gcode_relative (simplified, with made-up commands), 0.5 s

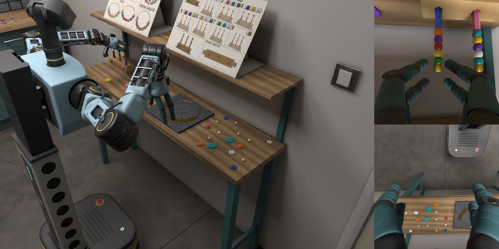R 251 -350 1071, 0 0 -100, 0 100 0, 112, tips 19 -66 131, 19 66 131, -19 66 131, -19 -66 131. L 622 474 967, 86 7 -50, -7 100 0, 25, tips 18 20 131, 19 -21 131, -19 -21 131, -19 21 131. Base. Camera -314 -1143 1706, 54 61 -58, 75 -66 1

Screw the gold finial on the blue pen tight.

T1 G91 G1 X0.5 Y-0.5 Z-0.2
T2 G91 G1 X2.4 Y2.7 Z2.2 A0.0 B-0.5 C29.3 S16.0
T2 M100 (thumb) 0.0 -4.7 0.0
T2 M100 (index) 0.0 4.8 -0.1
T2 M100 (middle) 0.0 3.3 0.1
T2 M100 (ring) 0.0 -4.6 -0.1
